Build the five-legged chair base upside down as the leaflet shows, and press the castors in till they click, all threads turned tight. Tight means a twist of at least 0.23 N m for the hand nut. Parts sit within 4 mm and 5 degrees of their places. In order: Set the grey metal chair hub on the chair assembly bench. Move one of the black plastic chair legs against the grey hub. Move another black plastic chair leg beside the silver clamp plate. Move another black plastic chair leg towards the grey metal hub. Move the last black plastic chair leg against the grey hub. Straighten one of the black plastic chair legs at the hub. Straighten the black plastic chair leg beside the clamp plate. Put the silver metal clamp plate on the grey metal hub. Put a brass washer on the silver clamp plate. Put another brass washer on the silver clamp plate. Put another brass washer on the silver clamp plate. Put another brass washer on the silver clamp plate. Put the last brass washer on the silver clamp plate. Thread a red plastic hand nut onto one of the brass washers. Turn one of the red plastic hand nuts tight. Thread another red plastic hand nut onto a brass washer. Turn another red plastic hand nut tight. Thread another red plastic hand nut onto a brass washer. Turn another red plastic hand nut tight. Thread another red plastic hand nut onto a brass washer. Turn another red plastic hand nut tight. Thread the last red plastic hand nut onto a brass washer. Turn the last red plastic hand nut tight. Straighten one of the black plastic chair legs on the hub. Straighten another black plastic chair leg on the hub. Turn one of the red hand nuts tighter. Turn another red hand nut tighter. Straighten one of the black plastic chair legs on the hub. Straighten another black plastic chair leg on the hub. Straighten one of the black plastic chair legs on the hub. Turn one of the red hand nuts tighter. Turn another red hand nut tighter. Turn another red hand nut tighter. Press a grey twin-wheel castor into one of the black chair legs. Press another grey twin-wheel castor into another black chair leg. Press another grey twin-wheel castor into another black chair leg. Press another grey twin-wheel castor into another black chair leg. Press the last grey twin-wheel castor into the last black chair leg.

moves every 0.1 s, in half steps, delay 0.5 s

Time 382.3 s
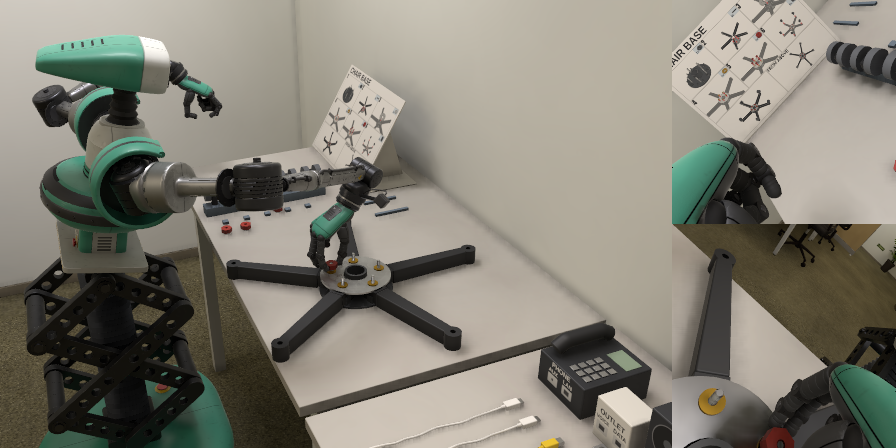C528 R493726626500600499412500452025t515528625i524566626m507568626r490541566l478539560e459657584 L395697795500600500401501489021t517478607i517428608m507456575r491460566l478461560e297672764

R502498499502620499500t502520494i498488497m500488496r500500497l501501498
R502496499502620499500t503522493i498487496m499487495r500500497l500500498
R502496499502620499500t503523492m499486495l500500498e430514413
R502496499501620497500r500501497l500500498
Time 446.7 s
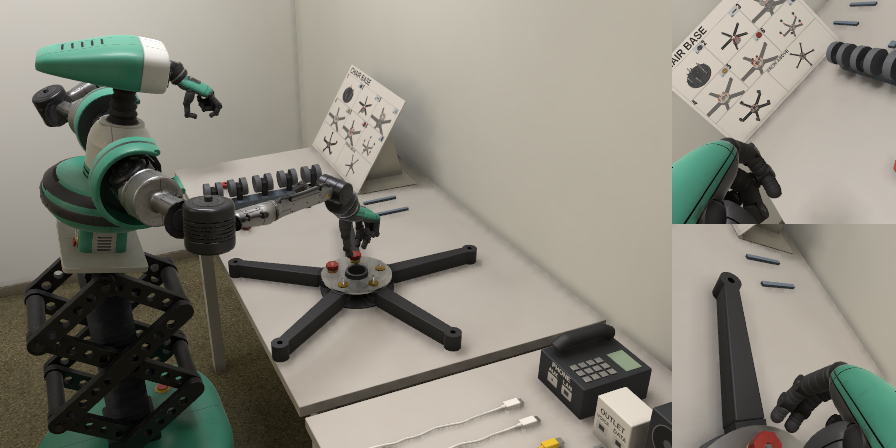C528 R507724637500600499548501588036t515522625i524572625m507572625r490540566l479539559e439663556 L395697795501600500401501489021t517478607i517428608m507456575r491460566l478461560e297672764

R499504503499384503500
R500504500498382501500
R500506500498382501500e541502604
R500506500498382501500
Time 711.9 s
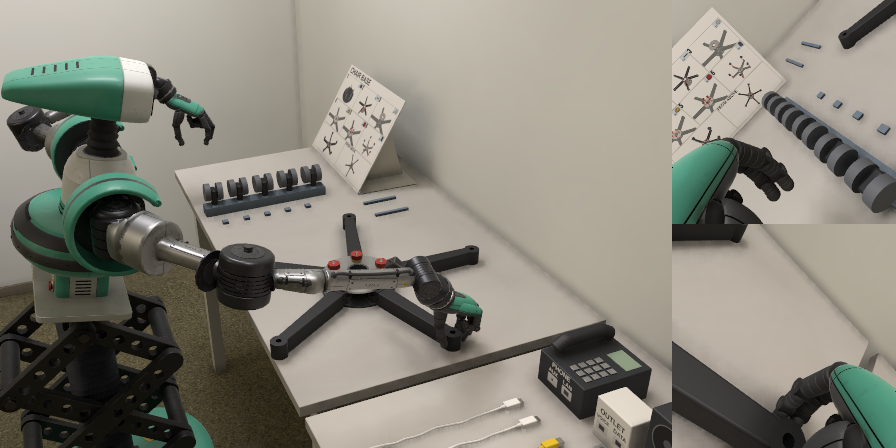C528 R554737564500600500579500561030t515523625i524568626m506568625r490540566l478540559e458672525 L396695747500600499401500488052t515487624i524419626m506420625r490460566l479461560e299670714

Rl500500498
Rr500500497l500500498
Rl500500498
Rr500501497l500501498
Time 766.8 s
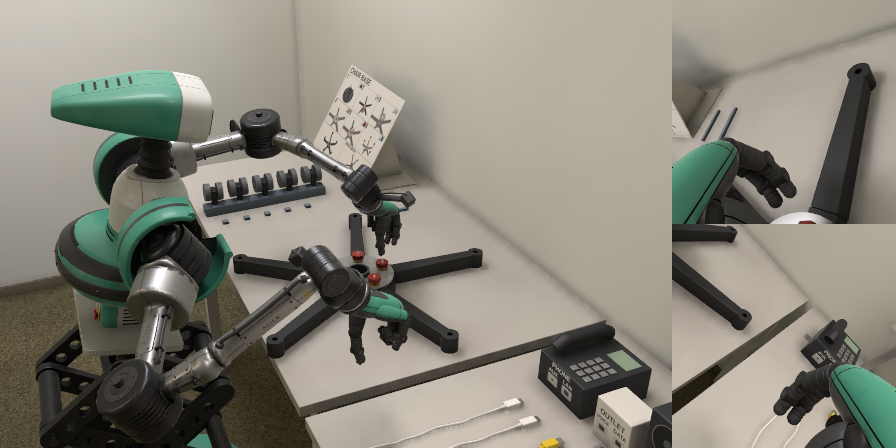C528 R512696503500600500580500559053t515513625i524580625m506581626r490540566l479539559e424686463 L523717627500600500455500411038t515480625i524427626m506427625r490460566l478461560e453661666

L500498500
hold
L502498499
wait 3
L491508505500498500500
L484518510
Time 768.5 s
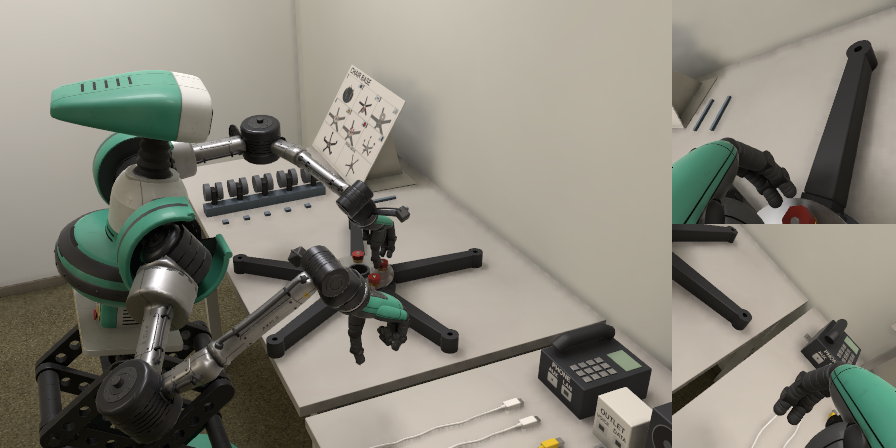C528 R512696502500600500580500559053t515513625i524580625m506581626r490540566l479539559e424686463 L520725629500600500456500410038t515480625i524427626m506427625r490460566l478461560e452666669

R506504511 Lt500493500i500506500m500506500
R517512530500498500500 L500500500498498501500i500511500m500511500
R532520552500496500500 Lt500493500i500506500m500507500
R543528570500494500500 L502500499500500500500t500494500i500506500m500506500
R549532580502492499500e559474499 Lt500491498i499504499m500502499r500500499l501500499
R551534586502492499500 L500500500t501483495i499508498m500506497r500500497l501500497
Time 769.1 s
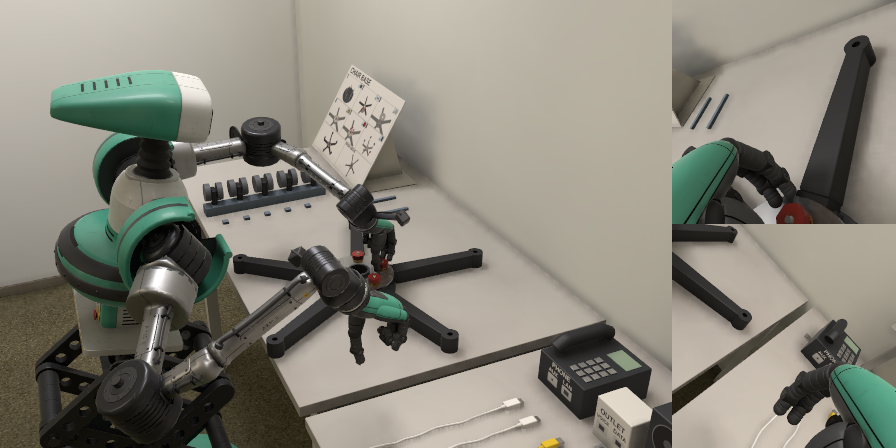C528 R512696502500600500580500559053t515513625i524580625m506581626r490540566l479539559e424686463 L520727629500600500456500410038t515480625i524427626m506427625r490460566l478461560e452667668

R553534587501494497500 Lt502478492i499510496m500509495
R551536586501494497500 Lt502480493r500500497l501500497
R551534586501492497500 Lt502478493i498510497m499510496r500500497l501500497
R551534588502492499500 Lt502477492i498511497m499510496r500500497
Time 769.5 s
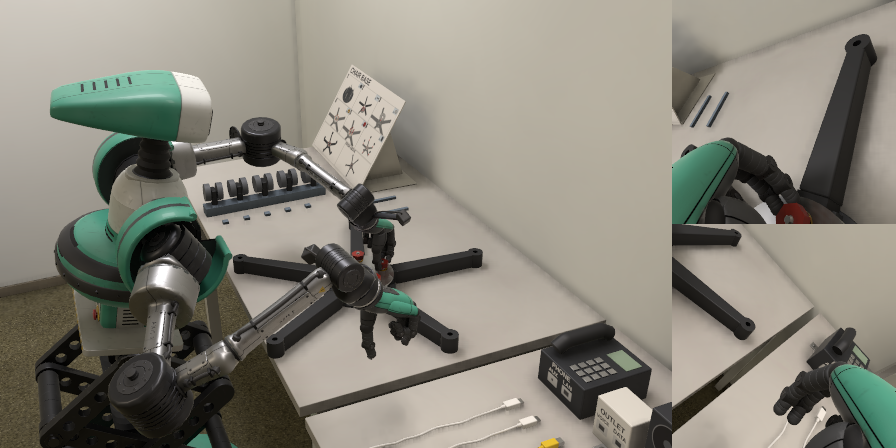C528 R518700512499600499579501561053t515513625i524580625m506581626r490540566l479539559e431682462 L520727629500600500457500410024t515474625i524434626m506435626r490460566l478461560e452667668

R551534588502494499500 Lt502476492r500500497l500500498
R551534588502494499500 Li498511496r500499497l500500498
R551534586501492497500 Lt502476491m500511495l500499498
R547532583501494497500 Lr500499497l500499498
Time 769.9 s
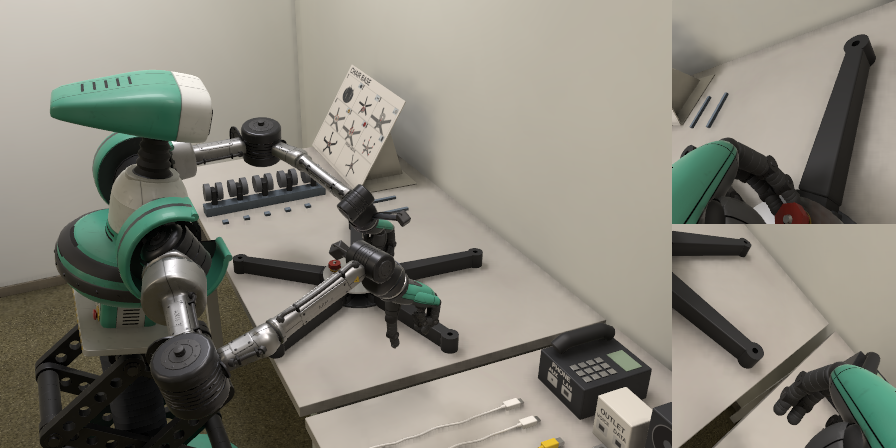C528 R529708530499600499576501565053t515513625i524580625m506581626r490540566l479539559e446674464 L520727628500600500456500410021t515472624i524436625m506435625r490460563l479461557e453667668

R541528570502496499500e561476550
R531522555502496499500
R521510533 Lm500510496r500499499l500499499
R507504514
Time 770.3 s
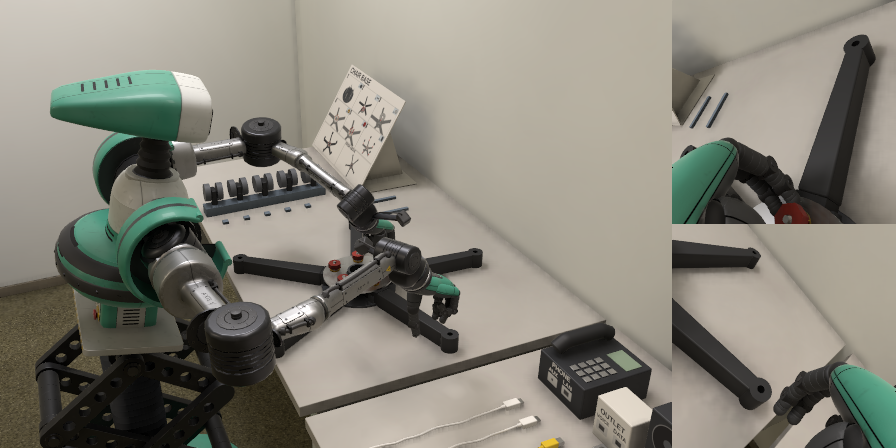C528 R540715547499600499573501569053t515513625i524580625m506581626r490540566l479539559e464666471 L520727628500600500456500410021t515472624i524436625m506435625r490460559l479461554e453667668

R501498502501500497500
Lr499498499l500499500
R500498500
hold
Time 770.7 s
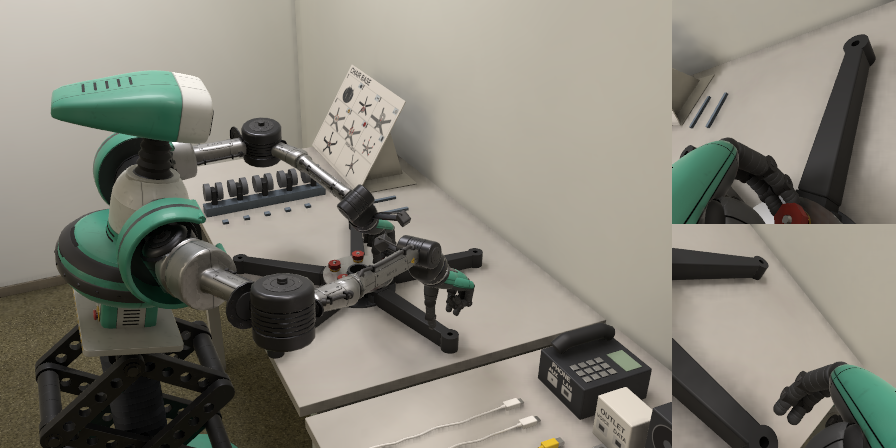C528 R549721562499600499570501572053t515513625i524580625m506581626r490540566l479539559e478661482 L520727628500600500456500410021t515472624i523436625m506436625r490459557l479460552e453667668

hold
R499500498
hold
hold
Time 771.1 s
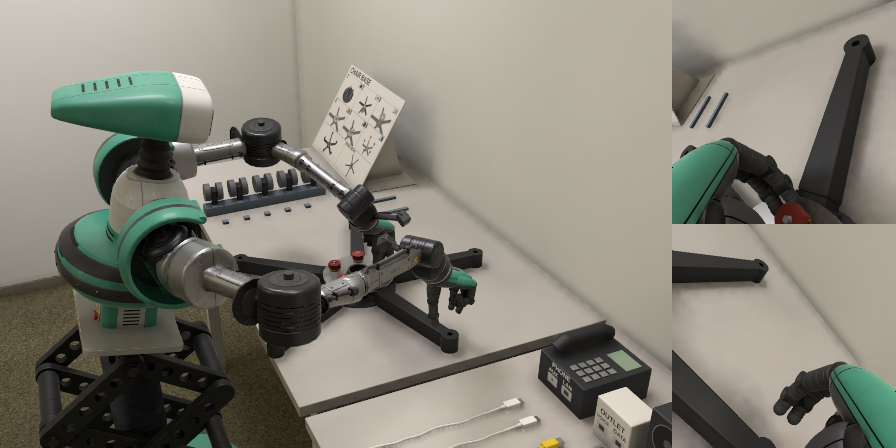C528 R550722563500600500570500572053t515513625i524580625m506581626r490540566l479539559e479661483 L520727628500600500456500410021t515472624i524436625m506436625r490458556l478459551e453667668

hold
R506518498
R511540496
R511550496
R508548497502500499500
R504546499
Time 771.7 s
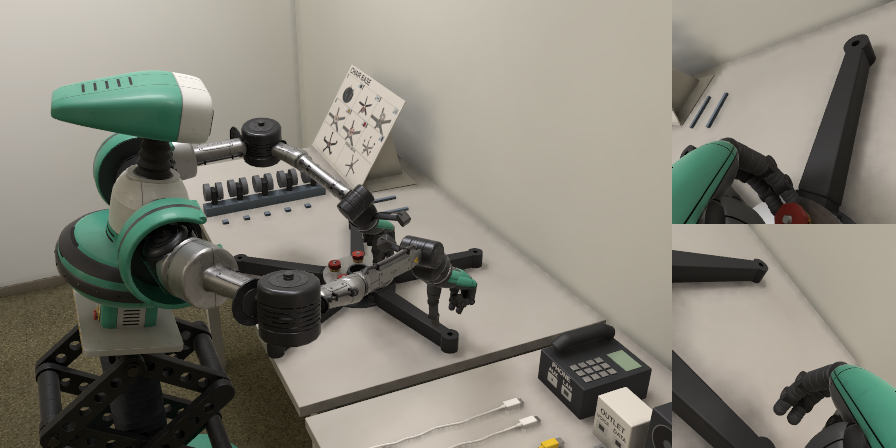C528 R551722563500600500569500572053t515513625i524580625m506581626r490540566l479539559e479661483 L520727628500600500456500410021t515472624i524436625m506436625r490457556l478458551e453667668

R502540499
R500524500500500500500
R498508501
hold
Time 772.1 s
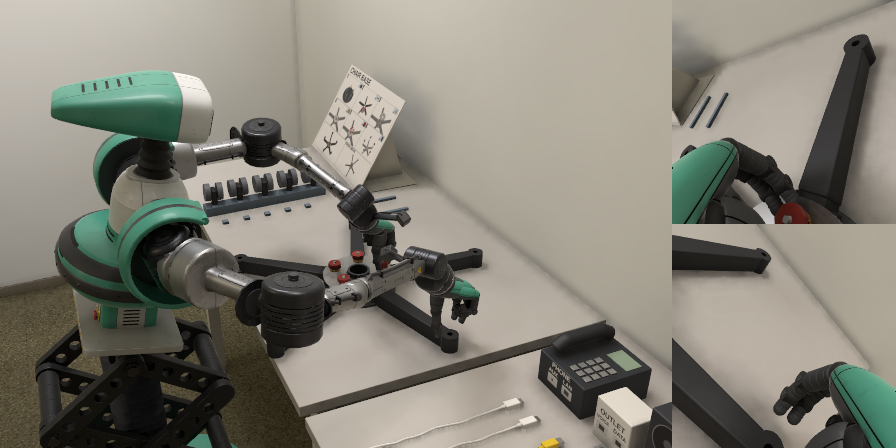C528 R552729562500600500569500572053t515513625i524580625m506581626r490540566l479539559e480662484 L520727628500600500456500410021t515472624i524436625m506436625r490457556l478458551e453667668

hold
Rt500503500i500497500m500497500
Rt500508500i500491500m500491500
Rt500512500i500488500m500488500
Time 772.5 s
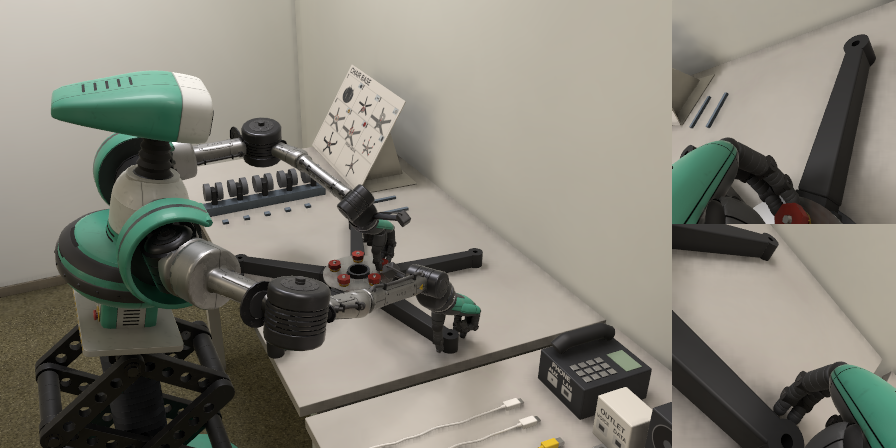C528 R553737562500600500569500572053t515513625i524580625m506581626r490540566l479539559e481665486 L520727628500600500456500410021t515472624i524436625m506436625r490457556l478458551e453667668

Rt500512500i500488500m500488500
Rt500506500i500494500m500494500
Rt500500499i499499499m500499499
Rt501506498i499497499m500497498r500500499l500501499
Rt501511497i499495498m500495497r500500497l501500497
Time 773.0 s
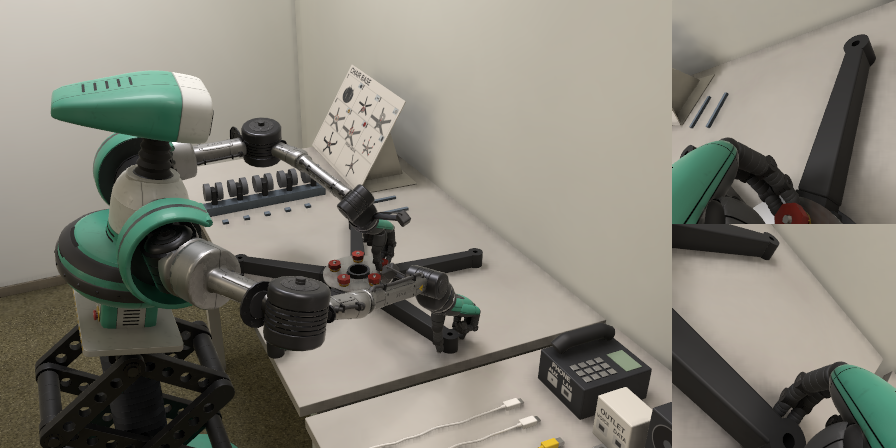C528 R553737562500600500569500572046t515516625i524576626m506577626r490540566l479539559e481665486 L520727628500600500456500410021t515472624i524436625m506436625r490457556l478458551e453667668

Rt501513497i499493498m500494498l501500497
Rr500500497l501500497
Rr500500497l501500497
hold
Rr500500497l500500498
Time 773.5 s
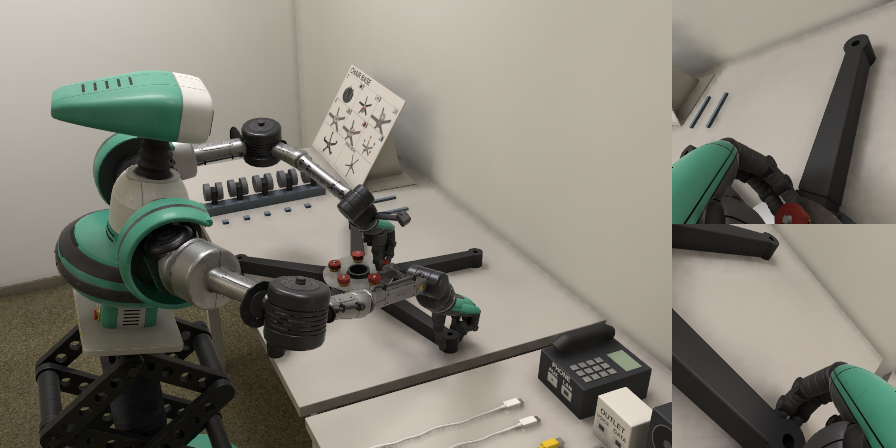C528 R553737562500600500569500572030t515523624i524568625m507568625r490540565l479539559e482665486 L520727629500600500456500410021t515472624i524436625m506436625r490457556l478458551e453667668

hold
hold
Rr499501498l500501498
hold
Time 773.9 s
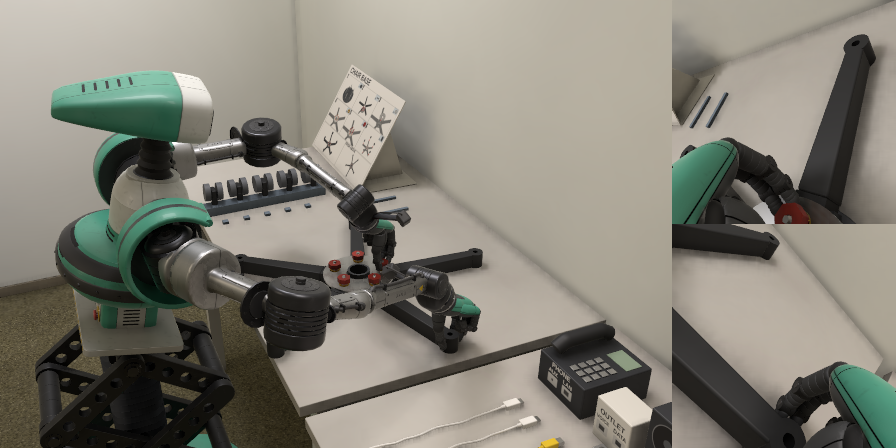C528 R553737562500600500569500572028t515525624i524568625m507568625r491540561l479539555e482665486 L520727629500600500456500410021t515472624i524436625m506436625r490457556l478458551e453667668

hold
Rr500501499l500501499
hold
R497496499
Rr500502499l500501500
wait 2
R496496500
R494496496
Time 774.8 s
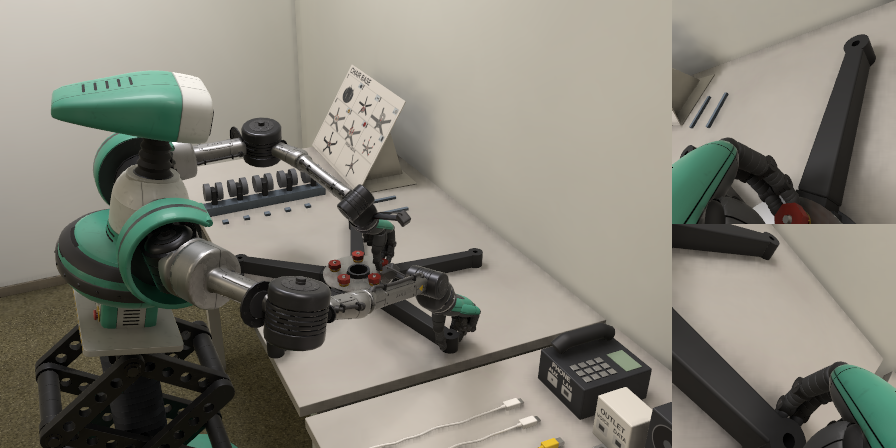C528 R553737562500600500569500572028t515525624i524568625m507568625r490541557l478541551e482665486 L520727629500600500456500410021t515472624i524436625m506436625r490457556l478458551e453667668

R495496498
hold
hold
R496496500
R495496498
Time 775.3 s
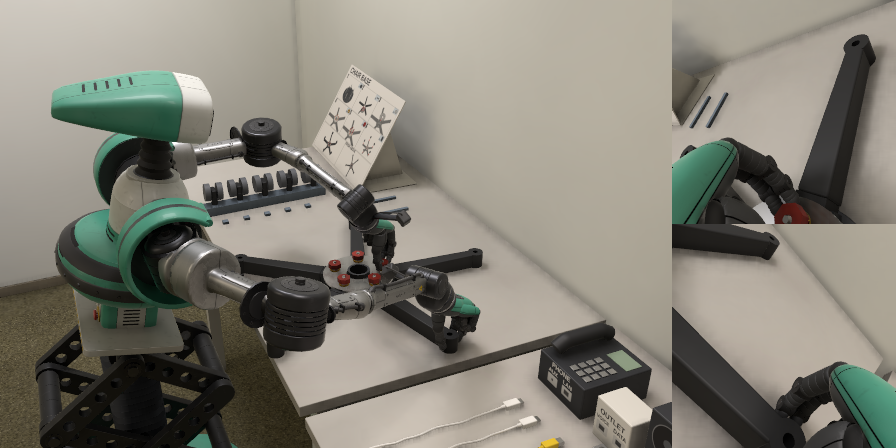C528 R553737562500600500569500572028t515525624i524568625m507568625r490543556l478542551e481665485 L520727629500600500456500410021t515472624i524436625m506436625r490457556l478458551e453667668

hold
hold
hold
Rt500506499i500496499m500497499
Rt500501500i500499500m500499500
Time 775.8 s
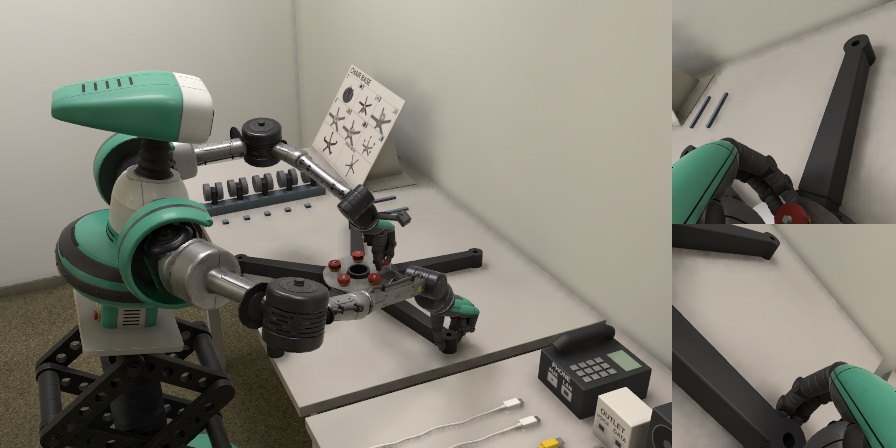C528 R552737562500600500569500572028t515525624i524568625m507568625r490543556l478542551e481665485 L520727629500600500456500410021t515472624i524436625m506436625r490457556l478458551e453667668

Rt500499500i500501500m500501500
Rt500498500i500502500m500501500
Rt500498500i500502500m500502500
Rt500497500i500502500m500502500
Rt500492500i500508500m500509499r500500503l501498502
Rt500491500i500508500m500511499r500499504l501498503
Rm500508499r500498507l500498506
R500500500m500502500
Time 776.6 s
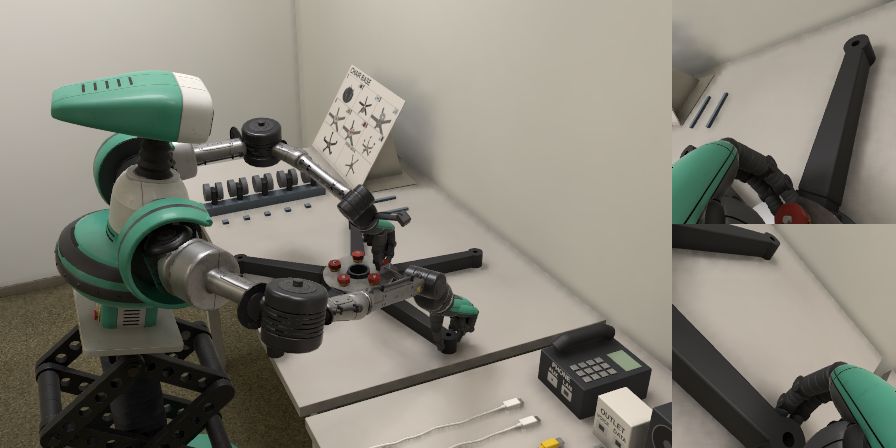C528 R552737561500600500570500572033t515523624i524571625m507571626r490543556l478542551e480665484 L520727629500600500456500410021t515472624i524436625m506436625r490457556l478458551e453667668

Ri500501500m500499500r499501503
Rr500500502l501500502
Rr500500502
Rr500499502l501500502
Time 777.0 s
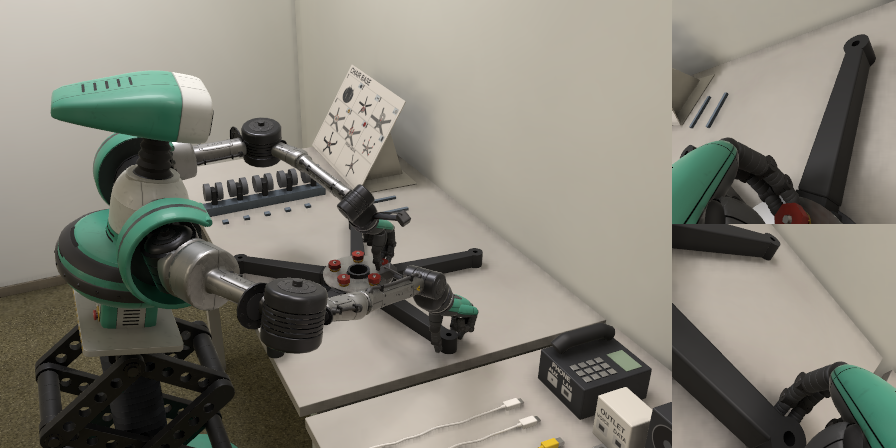C528 R552737561500600500569500572047t515517624i524578625m507579625r490542558l479540553e480665484 L520727629500600500456500410021t515472624i524436625m506436625r490457556l478458551e453667668

Rl500500501
hold
R500488500e501488502
R500468500e497484499
R498446501
R497430499
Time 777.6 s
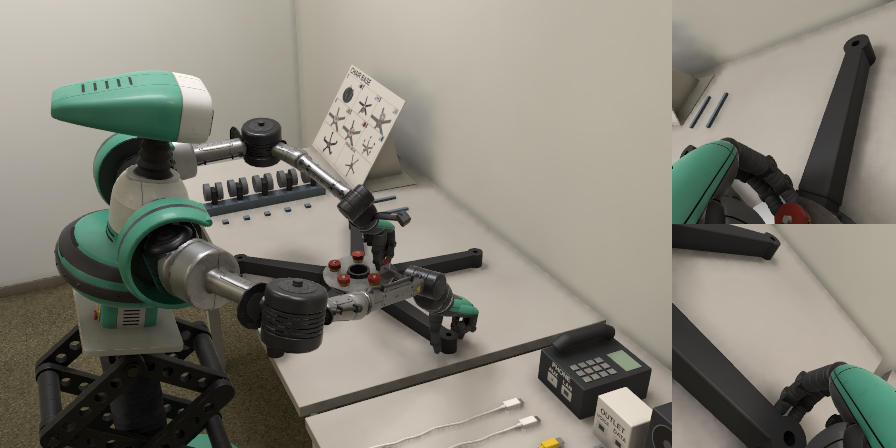C528 R552737561500600500569500572052t515513624i524580625m507581625r490541565l479539559e480665484 L520727629500600500456500410021t515472624i524436625m506436625r490457556l478458551e453667668

R499428498
R500438500
R500460500
R500482500
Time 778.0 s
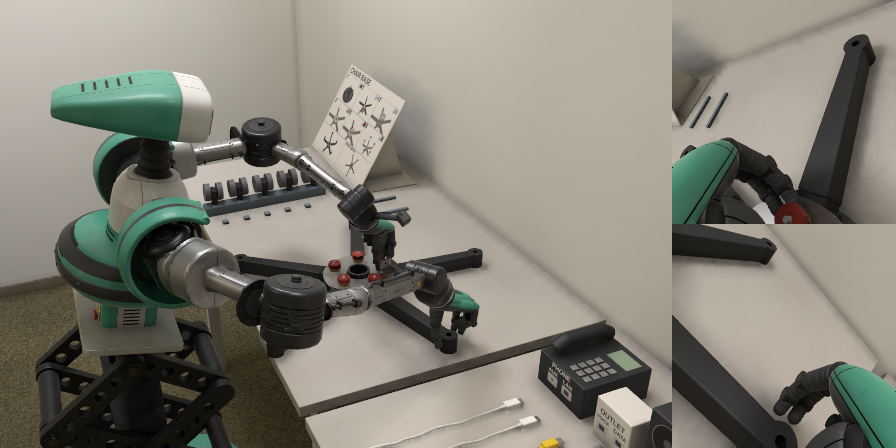C528 R552732561500600500569500572052t515513624i524580625m507581625r490541566l479539559e480663484 L520727629500600500456500410021t515472624i524436625m506436625r490457556l478458551e453667668

R500494500
hold
hold
Lt503470488i498515495m499514494
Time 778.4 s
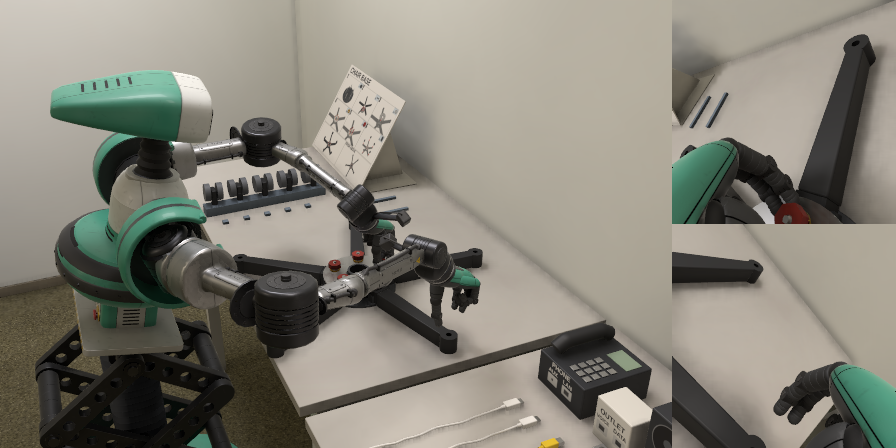C528 R552720561500600501569499572052t515513624i524580625m507581625r490541566l479539559e478661483 L520727629500600500456500410021t515472624i524436625m506436625r490457556l478458551e453667668

Lt503468487
Lt503467487i498517495m499516494
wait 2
L500498500500502500500t503470489i497514495m500513494
L500498500500516500500t502474491i497512496m500511495
L500498500500532500500t502476492i498510496m500510496e486488526
L500498500500546500500t502478493m500509496
L500498500500556500500t501479494i499509497
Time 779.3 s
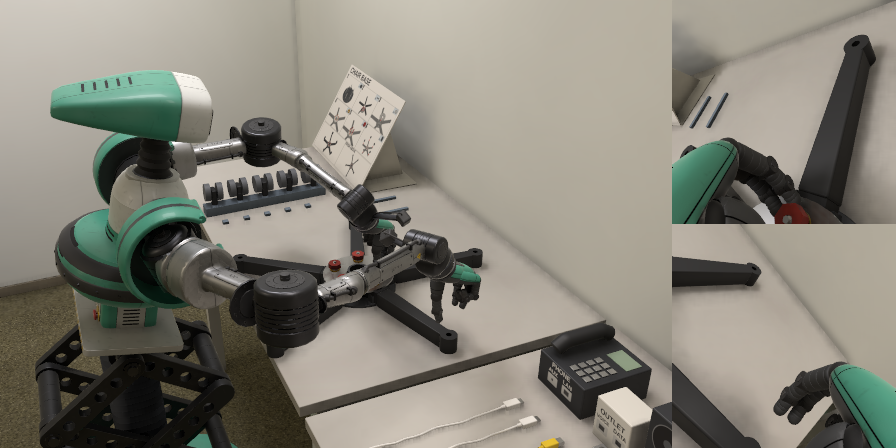C528 R552718561500600501569500572052t515513624i524580625m507581625r490541566l479539559e478660483 L520727629500600500456500410020t515472624i525437625m506436625r490457556l478458551e453667668

L501498502500562500500t501478493i498510497
L501498502499564498500t502475492i498511497m499510496e467490548
L501498502499564498500t502475491
L501498502500562500500t502474491i498512496m500511496
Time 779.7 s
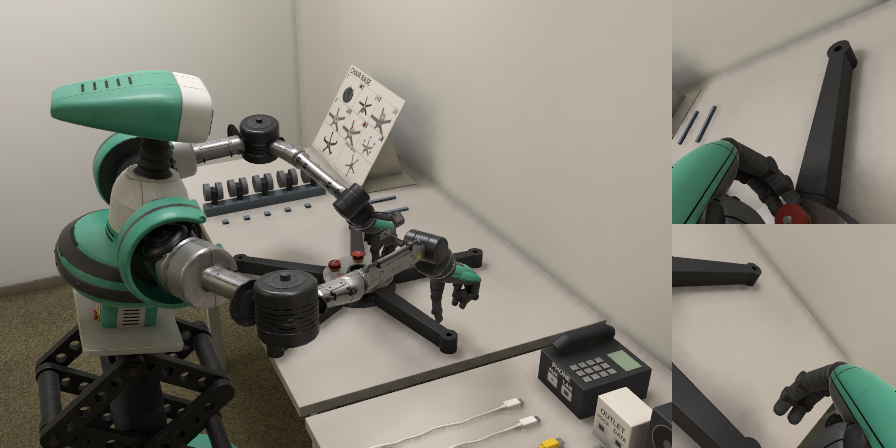C528 R552718562500600501569500572052t515513624i524580625m507581625r490541566l479539559e478660483 L520727629500600500443500418021t515472624i524437625m506436625r490457556l478458551e451666671

L501498502500562500500
L501498502500562500500e469498533
L501498502500564500500
L501498502500564500500t499475491m500509496
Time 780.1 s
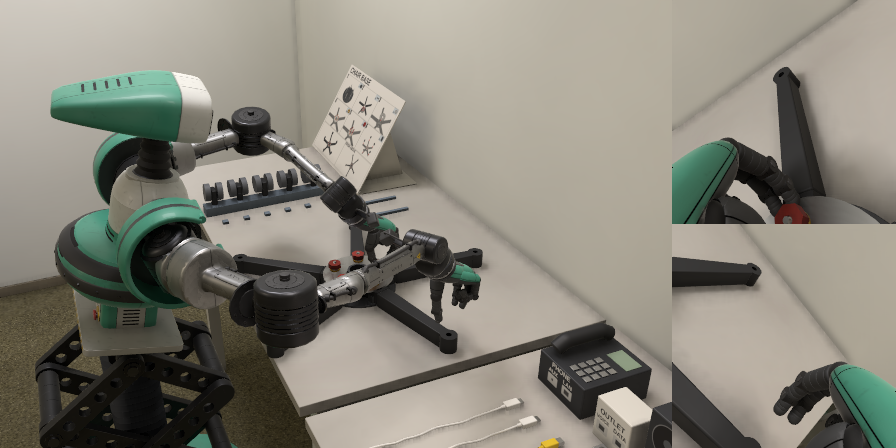C528 R552718561500600501569500572052t515513624i524580625m507581625r490541566l479539559e478661482 L520727628500600500416500446021t515472624i524437625m506436625r489457556l478458551e446664680

L503498501499562498500
L503498501497562499500t496476492
L501498502498562501500
L501498502500564500500
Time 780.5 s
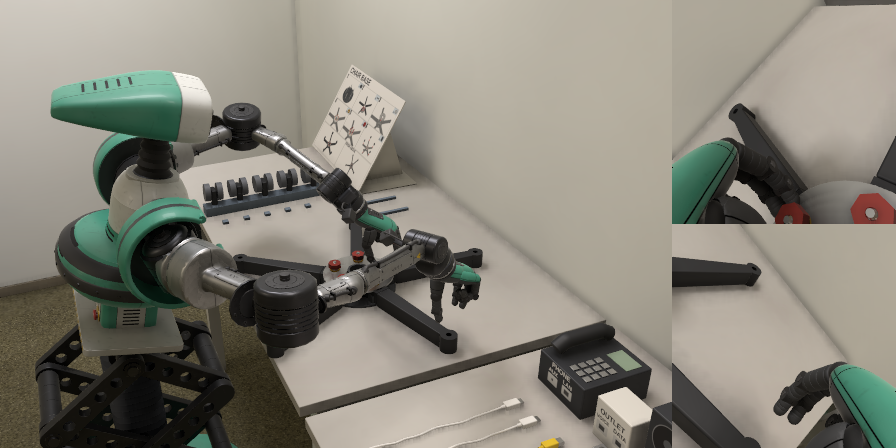C528 R552718561500600501569500572052t515513624i524580625m507581625r490541566l479539559e478661482 L520727628499600500401499488021t517472624i524436625m506437625r489457556l478458551e439664688

L500500500500564500500
L499500498500560500500e510522492
L499500496500538500500
L497500497500516500500t495477492i499516495m500506497
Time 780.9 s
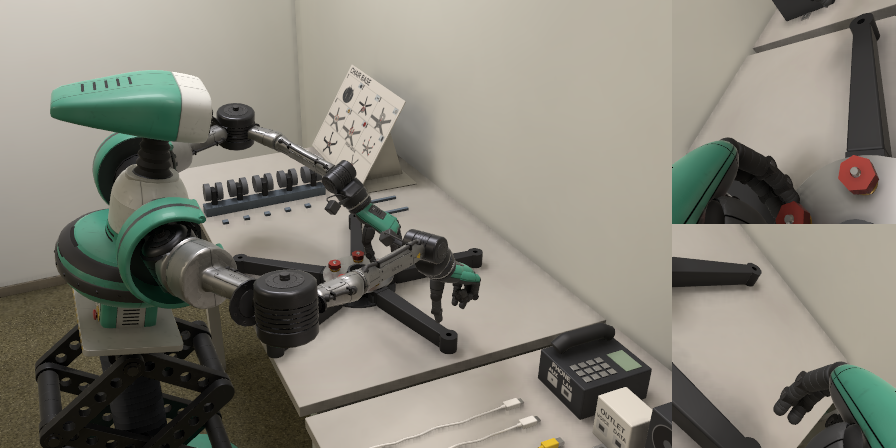C528 R552718562500600501569500572052t515513624i524580625m507581625r490541566l479539559e478660483 L520727629499600500408499539021t519472624i523435626m506437625r489457556l478458551e435665692

hold
hold
Lt495483494i499512496m500504498
Lt498494498i499504499m500502499
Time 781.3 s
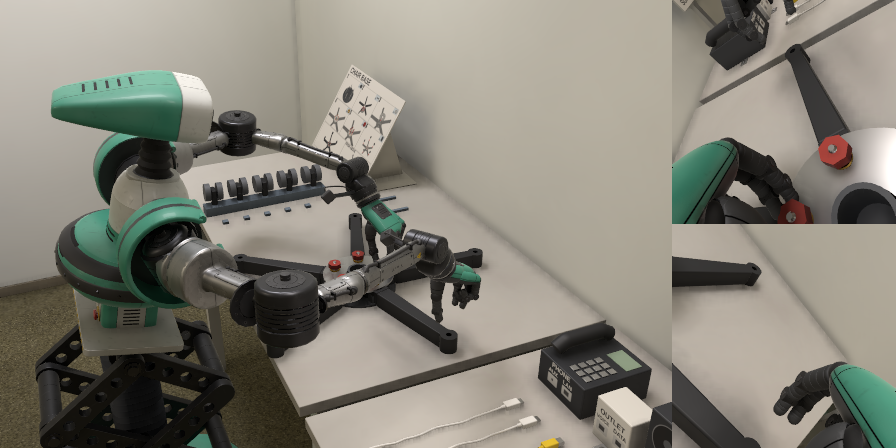C528 R552718562500600500569500572052t515513624i524580625m507581625r490541566l479539559e478661483 L521727629500600500432500573019t518471624i523434626m506439624r489457556l478458551e435670692

L497498497500502500500t500501500i500499500m500499500
Lt500501500i500499500m500499500
Lt500501500i500498500m500498500
Lt500502500i500498500m500498500
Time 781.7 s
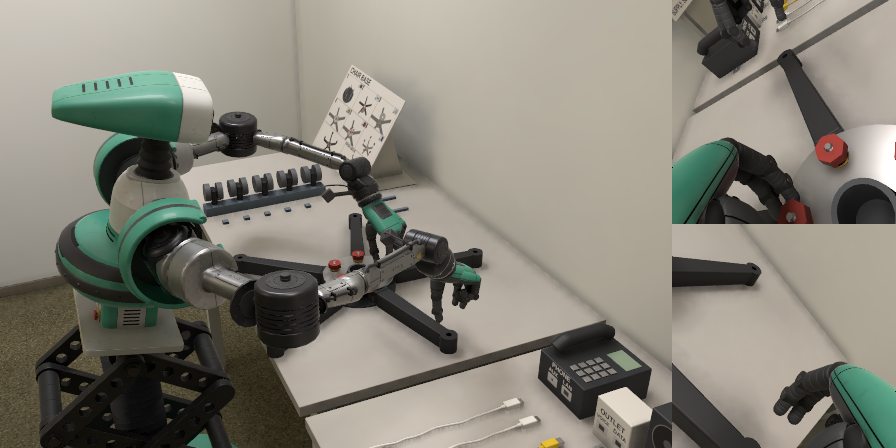C528 R552718562500600501569500572052t515513624i524580625m507581625r490541566l479539559e478661482 L521727629500600500434500575019t518471624i524434626m506439624r489457556l478458551e436670691

Lt500505500i500495500m500493500r500501501l500501501
Lt498507500i500495500m500490500l500500503
Lt498505500r500501505l500501504
Lt498502500m500497501r501503505l501502506
Lr500502506
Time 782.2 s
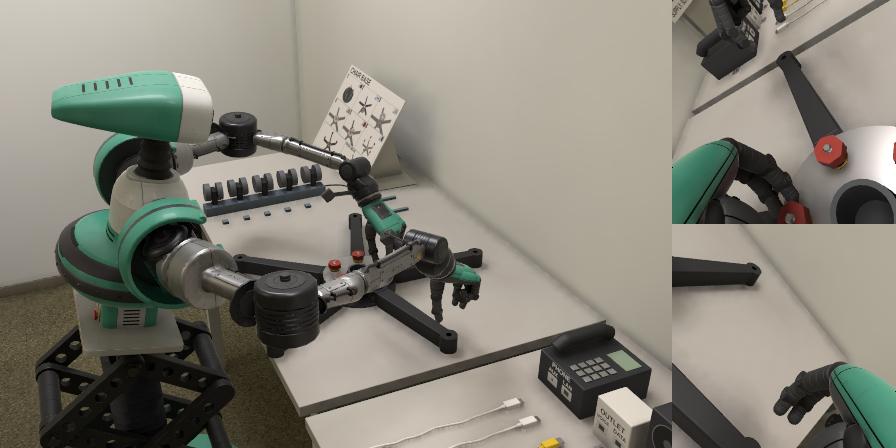C528 R552718561500600501569500572052t515513624i524580625m507581625r490541566l479539559e478661482 L521727629500600500434500575024t518473624i524432626m506437625r489457556l478458551e436670691

Lt499500500r500501505l501500502
L500498500l501500502
L500484500r500500502
L500468500
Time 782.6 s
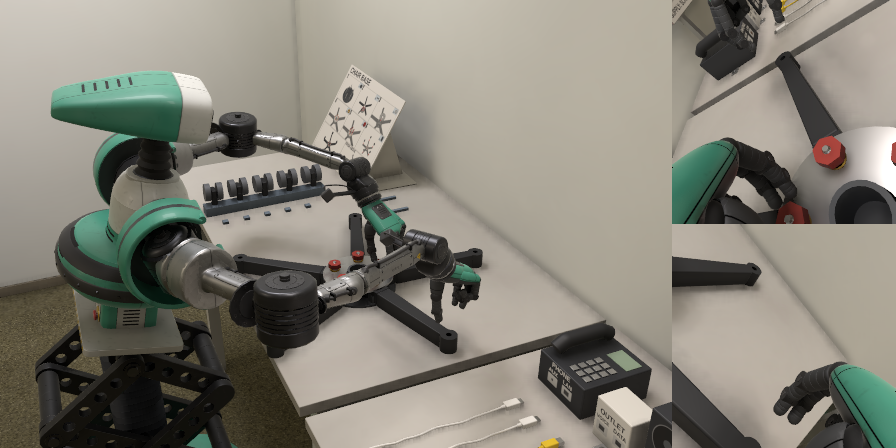C528 R552718561500600501569500572052t515513624i524580625m507581625r490541566l479539559e478661482 L520727628500600500435500576038t517479624i524427626m506427625r490458558l478458554e436670691

L500462500l500501501
L498468501
L498480501
hold
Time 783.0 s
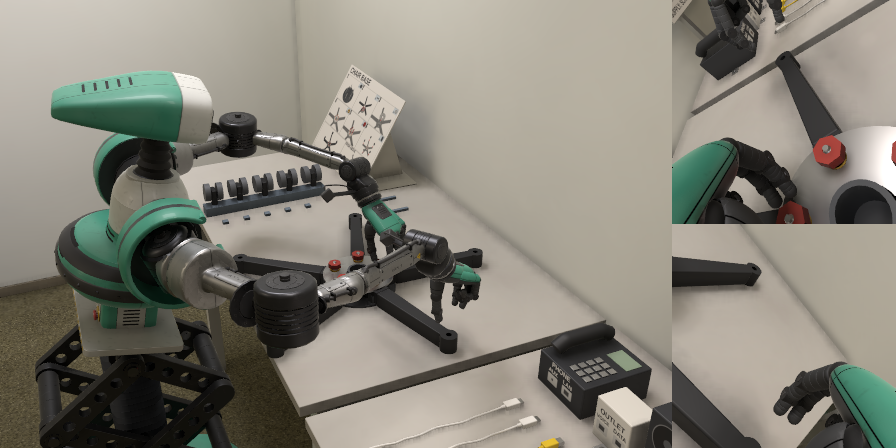C528 R552718561500600501569500572052t515513624i524580625m507581625r490541566l479539559e478661482 L520727628500600500435500576038t515480624i524426626m506427626r490460564l478460558e436670691

hold
hold
R491476510500494500500t500505500i500495500m500495500 L496472501500498500500
R479456525500484500500 L494442507e491470505
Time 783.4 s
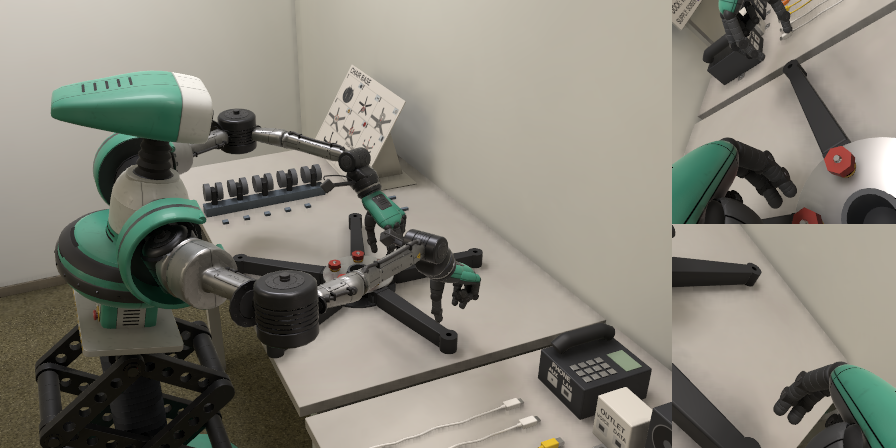C528 R552718561500600501569500572052t515513624i524580625m507581625r490541566l479539559e478661482 L520721629500600500435500576038t515480624i524426626m506427626r490460566l479461560e435668692

R460458553499468498500t500505500i500495500m500495500 L487412516500496500500e484456510
R442476575500454500500t500501500i500499500m500500501 L478404527500492500500e476454515
R432492589498446501500t500505500i499497500m500498500r500500499l500500499 L465420549500486500500
R431496591500444500500t500501500i500499500m500498500r500500501l501500500e532488541 L452444573500480500500
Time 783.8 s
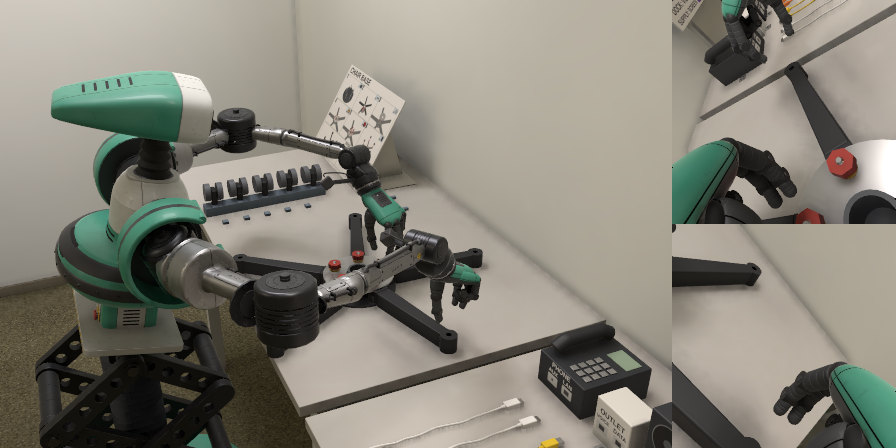C528 R552718562500600500569500572052t515513624i524580625m507581625r490541566l479539559e478661482 L520719629500600500434500576038t515480624i524426626m506427626r490460566l478461560e435668692

R431502591500444500500t500502500i500498500r500499500e534490547 L442472592499476503500
R431500591500444500500i501500500r500500501l500500501e538494556 L439490599499474503500
R431500589501444502500i500501500e537498559 L439500599501472502500
R432500589501444502500i500501500e538502569 L438500597500472500500
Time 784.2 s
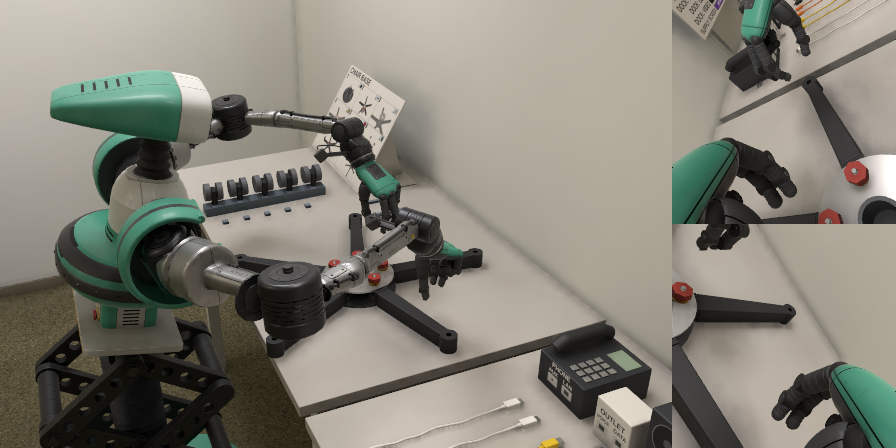C528 R543710574500600500548500588042t515518624i524575625m507576625r490541566l479539559e480658485 L517702633500600500431500572038t515480624i524426626m506427626r490460566l478461560e432660694

R437516583500448500500e534506569 L433500595500474500500
R444532574500456500500 L429502592501474502500
R463540550503470501500 L425498587501474502500
R479544525503484501500 L420502583501474502500
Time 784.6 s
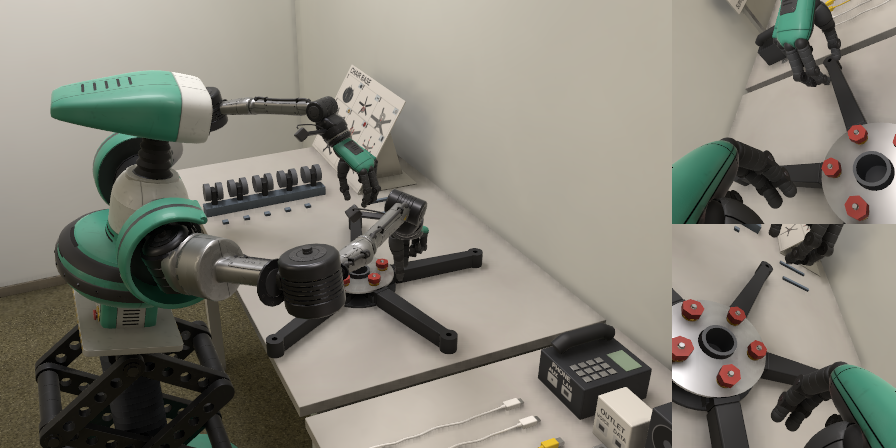C528 R530711591500600500514500599038t515521624i524573625m506574625r490540566l479539559e488656495 L507697649500600500421500561038t515480624i524426626m506427626r490460566l478461560e415658704

R492526507t500499500 L416498578501476502500
R498508501 L412498575501476502500
R502500499500500500500 L407500572501476502500
L406500569501476502500
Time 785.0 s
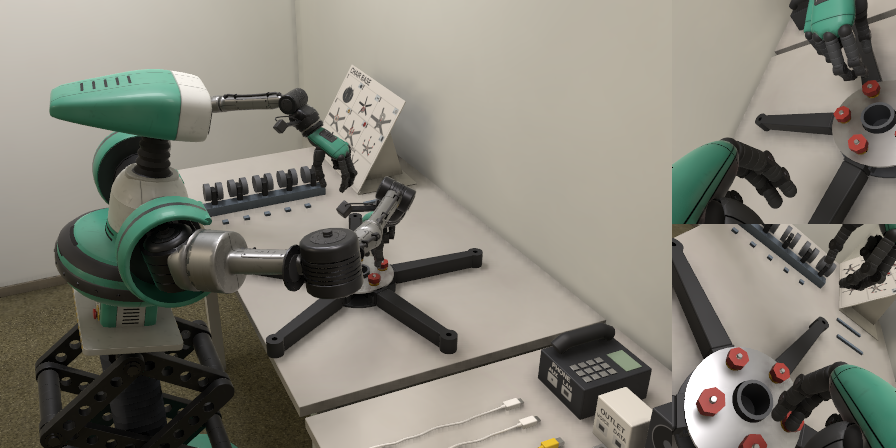C528 R517713609500600499476501597038t515521624i524574625m506574625r490540566l478539560e495657509 L493697669500600500410500544038t515480624i524426626m506427626r490460566l478461560e394660710

L405500565501478502500e407528466
Re499494498 L404498563500478500500e412534458
L401498562498478501500
L401498562499478503500
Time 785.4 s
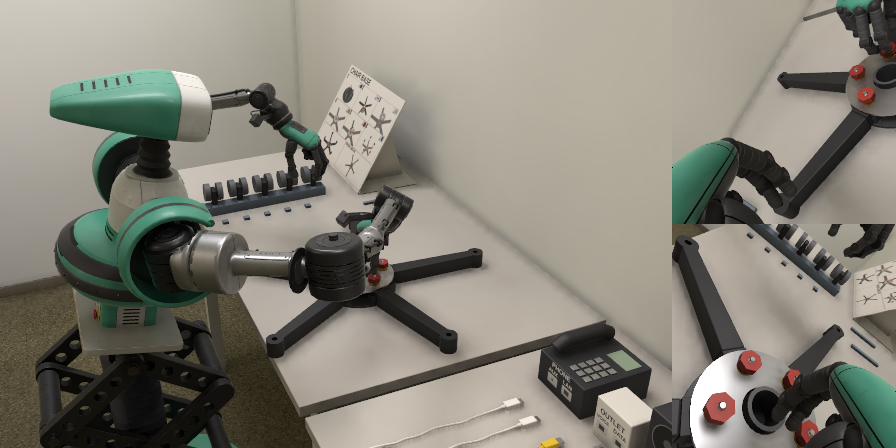C528 R515720612500600500469500595039t515520624i524574625m506574625r490540566l478539560e496661513 L476697686500600500404500527038t515480624i524426626m506427626r490460566l478461560e372664709

R497502499 L403500561501478502500
L411500558501480502500
L428500548501484502500e463520463
L449500534501488502500
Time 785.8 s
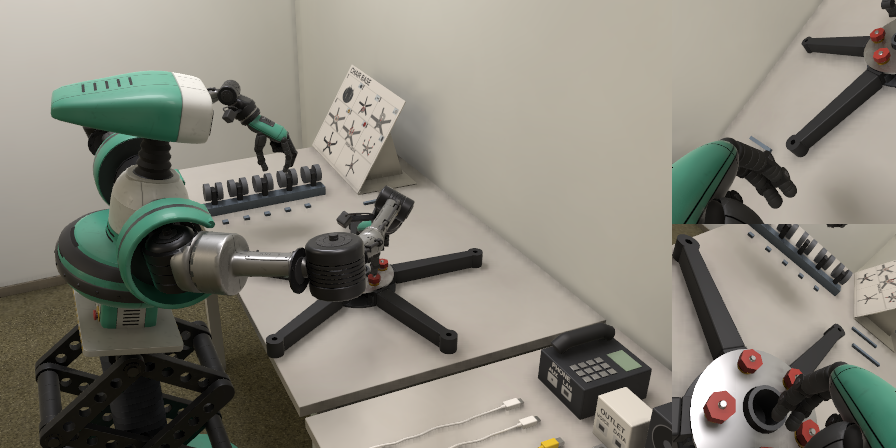C528 R515720612499600500469500595039t515520624i524574625m506574625r490540566l478539560e497661513 L456697700500600500400500510038t515480624i524426626m506427626r490460566l478461560e351670701

L472500517
hold
L500498500
hold
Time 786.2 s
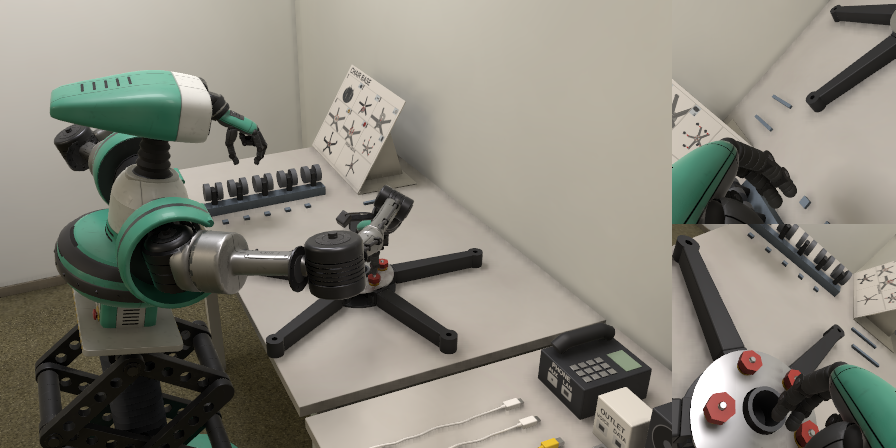C528 R515720612500600500469500595039t515520624i524574625m506574625r490540566l478539560e496660513 L434697714500600500400500492038t515480624i524426626m506427626r490460566l478461560e336675690

hold
hold
hold
R500500500
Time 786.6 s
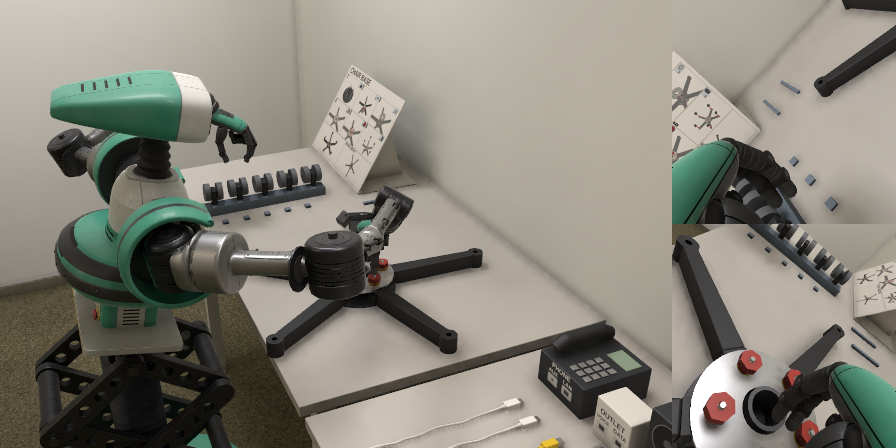C528 R515720612500600500469500595039t515520624i524574625m506574625r490540566l478539560e496660513 L429697717500600500401500488038t515480624i524426626m506427626r490460566l478461560e333677686

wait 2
R508510497500502500500
R515520494500504500500
R515526494500504500500 L500500500
R510526498499504498500
R506526500
R502522499
R500512500
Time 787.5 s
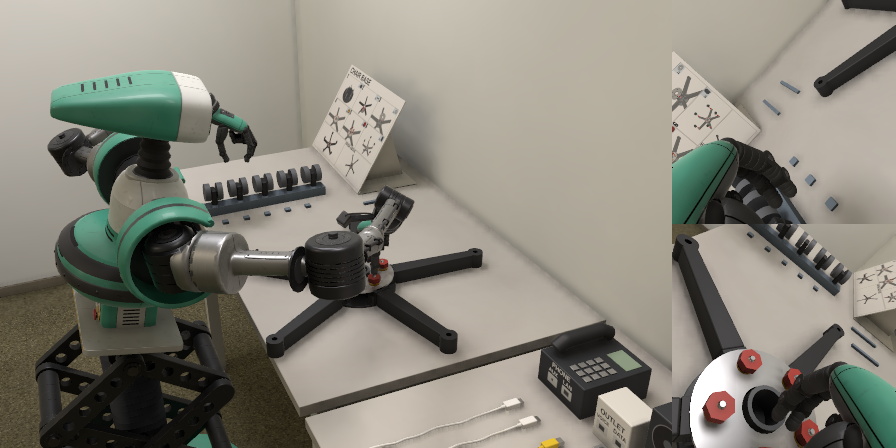C528 R515720612500600500470500595039t515520624i524574625m506574625r490540566l478539560e496661513 L429697717500600500401500489038t515480624i524426626m506427626r490460566l478461560e333677687

hold
hold
R497500499501500502500t500502500i500497500m500497500
Rt500508500i500491500m500492500
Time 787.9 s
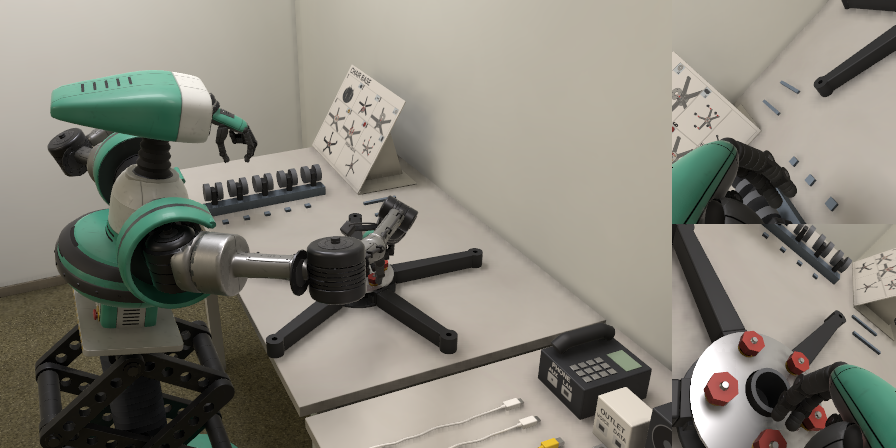C528 R518726611500600499472501596039t515520624i524574625m506574625r490540566l478539560e497663513 L429697717500600500401500489038t515480624i524426626m506427626r490460566l478461560e333677687

R497500499t500506500i500494500m500494500
R498498501502500499500t501512498i499495499m500495499r500500498l501500499
Rt502525491i498488496m499489495r500500497l501500497
R500498500500502500500t505539482i497480492m499482491r500500497
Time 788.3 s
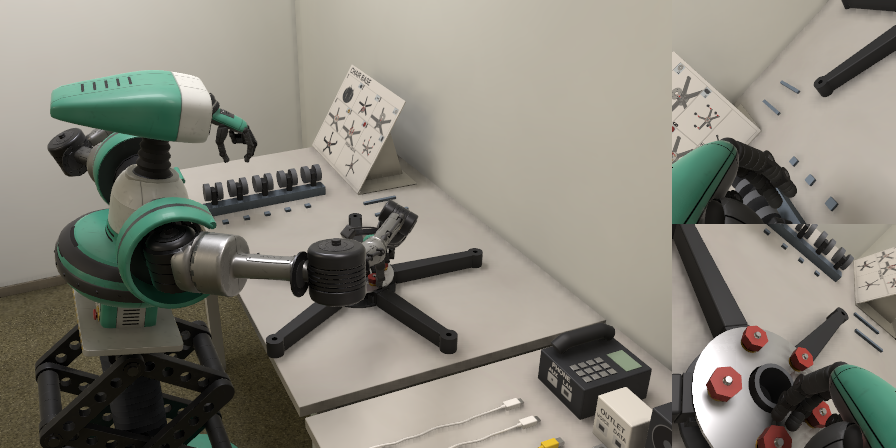C528 R518728611500600500472500596039t515520624i524573625m506574625r490540566l478539560e497664513 L429697717500600500401500489038t515480624i524426626m506427626r490460566l478461560e333677687

R500498500500516500500t505540480i497479492m499481491r500500497l501500497
R499496503500532500500i497478492m499481492r500500497e494480485
R499496503500548500500t505539480r500500497l501500498
R499498503500560500500r500500497l500500498e490452489
